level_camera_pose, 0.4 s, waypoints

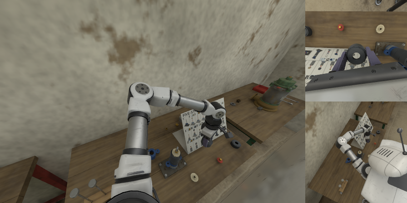R 322 548 327, 11 99 -13, -76 0 -65, 56. Base. Camera 732, 0 61 79, 100 0 0
R581637332511599487424500435056 B500500500

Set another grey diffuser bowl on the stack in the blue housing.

R548619329511599487424500435046
